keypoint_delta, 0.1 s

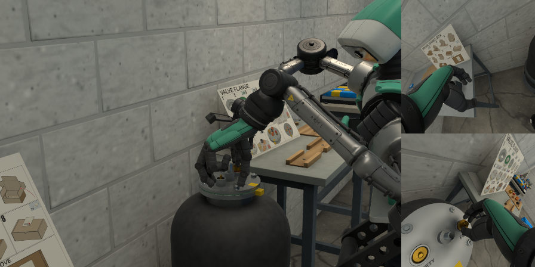R 107 493 1487, 0 100 0, 0 0 100, 18, tips 15 30 125, 24 64 125, 6 63 125, -10 40 66, -21 39 59. L 42 336 897, 1 100 1, 98 -1 -21, 44, tips 15 -17 125, 24 -76 125, 6 -77 125, -10 -40 66, -22 -39 60. Base. Camera 567, -1 26 97, 100 3 0

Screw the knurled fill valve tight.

R501500501519500499480500499t500500500i500500500m500500500r500500500l500500500 L500500500496500502505500500t500500500r500500500l500500499
